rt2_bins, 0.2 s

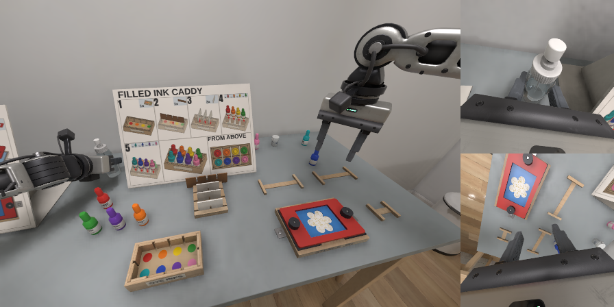R 430 -290 171, 0 0 -100, 70 71 0, 58. L 606 350 50, 85 -2 -52, -2 -100 0, 40. Base. Head -6 35. Camera 127 -9 395, 81 -8 -58, -10 -100 0

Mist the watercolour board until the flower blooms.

0 128 128 128 128 128 128 122 126 128 136 128 128 128 186 128 128 128 128 128
